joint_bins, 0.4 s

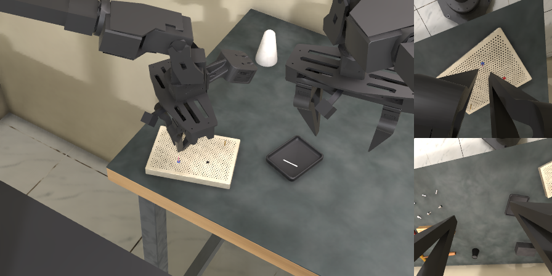R joints 45 16 81 -6 85 41, 380 -181 198, 5 -9 -99, -7 99 -9, 66. L joints 54 38 71 0 70 20, 365 51 56, 1 -1 -100, 56 83 0, 14. Camera -139 -268 732, 59 32 -74, 51 -86 3

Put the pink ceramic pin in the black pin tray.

128 128 128 128 128 128 255 129 132 133 128 119 129 54
